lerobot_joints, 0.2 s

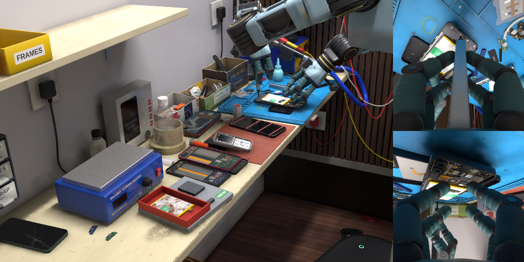R joints 18 44 -70 123 3 -50 -49, 379 -23 44, 54 46 -70, -66 75 -1, 20, tips 19 -18 131, 19 18 131, -19 18 131, -19 -18 131. L joints 61 11 -73 71 -110 88 20, 477 -9 87, -12 -15 -98, 81 -58 -2, 7, tips 19 14 131, 19 -10 131, -19 -4 129, -19 6 130. Torso joints 690. Base. Camera -528 1255 645, 66 -62 -42, -70 -71 -5
{"right_j1.pos": 18.3, "right_j2.pos": 43.7, "right_j3.pos": -69.5, "right_j4.pos": 123.3, "right_j5.pos": 3.1, "right_j6.pos": -49.8, "right_j7.pos": -49.4, "right_grip.pos": 18, "right_thumb_x.pos": 18.5, "right_thumb_y.pos": -17.9, "right_thumb_z.pos": 131.2, "right_index_x.pos": 18.6, "right_index_y.pos": 18.0, "right_index_z.pos": 131.2, "right_middle_x.pos": -18.6, "right_middle_y.pos": 17.5, "right_middle_z.pos": 130.9, "right_ring_x.pos": -18.6, "right_ring_y.pos": -18.1, "right_ring_z.pos": 131.0, "left_j1.pos": 61.0, "left_j2.pos": 11.0, "left_j3.pos": -72.7, "left_j4.pos": 71.4, "left_j5.pos": -109.6, "left_j6.pos": 87.7, "left_j7.pos": 20.2, "left_grip.pos": 6, "left_thumb_x.pos": 18.5, "left_thumb_y.pos": 13.6, "left_thumb_z.pos": 130.9, "left_index_x.pos": 18.6, "left_index_y.pos": -9.5, "left_index_z.pos": 130.7, "left_middle_x.pos": -18.6, "left_middle_y.pos": -4.4, "left_middle_z.pos": 129.3, "left_ring_x.pos": -18.6, "left_ring_y.pos": 5.7, "left_ring_z.pos": 130.1, "t1.pos": 690.4, "forward.pos": 0.0, "left.pos": 0.0, "turn_left.pos": 0.0}

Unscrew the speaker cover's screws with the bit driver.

{"right_j1.pos": 18.2, "right_j2.pos": 43.4, "right_j3.pos": -69.7, "right_j4.pos": 121.3, "right_j5.pos": 3.8, "right_j6.pos": -48.2, "right_j7.pos": -49.3, "right_grip.pos": 23, "right_thumb_x.pos": 21.5, "right_thumb_y.pos": -21.9, "right_thumb_z.pos": 132.2, "right_index_x.pos": 18.6, "right_index_y.pos": 19.8, "right_index_z.pos": 131.9, "right_middle_x.pos": -18.6, "right_middle_y.pos": 17.7, "right_middle_z.pos": 131.0, "right_ring_x.pos": -18.6, "right_ring_y.pos": -18.3, "right_ring_z.pos": 131.1, "left_j1.pos": 65.2, "left_j2.pos": 7.8, "left_j3.pos": -77.2, "left_j4.pos": 65.2, "left_j5.pos": -105.3, "left_j6.pos": 92.3, "left_j7.pos": -18.3, "left_grip.pos": 0, "left_thumb_x.pos": 18.0, "left_thumb_y.pos": -1.9, "left_thumb_z.pos": 123.9, "left_index_x.pos": 18.6, "left_index_y.pos": 15.1, "left_index_z.pos": 116.0, "left_middle_x.pos": -18.6, "left_middle_y.pos": 14.9, "left_middle_z.pos": 117.8, "left_ring_x.pos": -18.6, "left_ring_y.pos": -14.9, "left_ring_z.pos": 118.3, "t1.pos": 689.5, "forward.pos": -0.1, "left.pos": 0.0, "turn_left.pos": 0.0}
